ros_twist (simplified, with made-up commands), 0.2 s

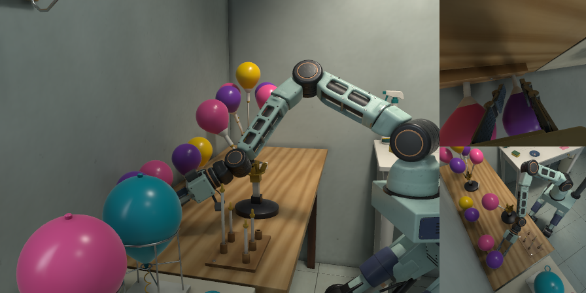R 755 -55 75, 87 7 -48, -8 100 0, 40. Base. Camera 591 1079 517, -2 -98 -22, -100 3 -3

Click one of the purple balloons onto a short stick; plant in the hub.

twist: {linear: {x: 0.032, y: 0.009, z: -0.012}, angular: {x: -0.01, y: -0.07, z: 0.10}}
gripper: {position: 0.040}
cmd_vel: {linear: {x: 0.000, y: 0.000}, angular: {z: 0.00}}
